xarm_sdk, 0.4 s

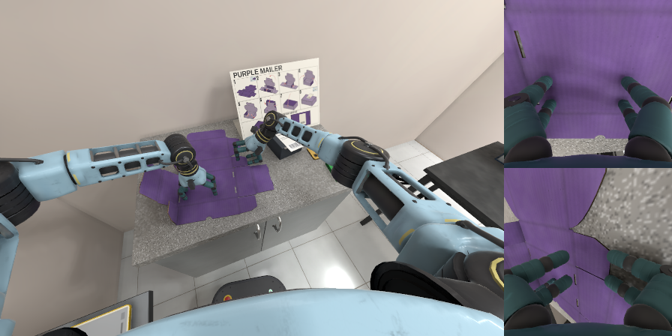R 594 -46 16, -1 60 -80, 2 -80 -60, 42, tips 19 -29 113, 19 29 113, -19 29 113, -19 -28 113. L 467 124 16, 1 -1 -100, 2 -100 1, 90, tips 18 51 132, 19 -54 131, -19 -55 131, -19 53 131. Base. Camera 123 -15 562, 61 -10 -79, -16 -99 0
right.set_servo_cartesian([594.4, -46.0, 16.1, -142.9, -0.3, 1.1])
right.set_gripper_position(317)
right.move_thumb(18.6, -28.6, 113.1)
right.move_index(18.6, 29.2, 113.3)
right.move_middle(-18.6, 29.2, 113.2)
right.move_ring(-18.6, -28.3, 112.8)
left.set_servo_cartesian([466.9, 123.9, 15.9, 179.6, -0.6, 1.2])
left.set_gripper_position(682)
left.move_thumb(18.3, 51.3, 131.6)
left.move_index(18.6, -54.4, 131.0)
left.move_middle(-18.6, -54.9, 130.7)
left.move_ring(-18.6, 53.2, 131.1)
base.move(0.0, 0.0, 0.0)

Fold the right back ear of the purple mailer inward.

right.set_servo_cartesian([595.1, -23.9, 54.2, -142.2, -0.1, 1.1])
right.set_gripper_position(311)
right.move_thumb(18.7, -28.5, 112.8)
right.move_index(18.6, 28.6, 112.7)
right.move_middle(-18.6, 28.7, 113.8)
right.move_ring(-18.6, -28.5, 112.8)
left.set_servo_cartesian([466.3, 124.7, 3.7, 179.9, 0.1, 0.8])
left.set_gripper_position(695)
left.move_thumb(19.3, 57.3, 130.6)
left.move_index(18.6, -51.0, 131.9)
left.move_middle(-18.6, -49.4, 132.6)
